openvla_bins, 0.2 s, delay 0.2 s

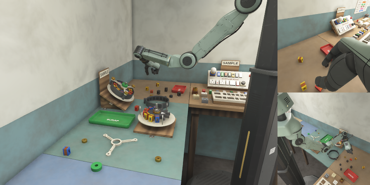R 99 -155 1530, -9 65 75, 97 -11 21, 22, tips 19 28 149, 20 84 150, 8 53 90, -14 48 80. Base. Camera 512, 0 -95 -32

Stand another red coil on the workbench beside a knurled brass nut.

129 127 130 133 151 139 48 128 128 128 128 128 128 128 128 128 128 128 128 128 128 128
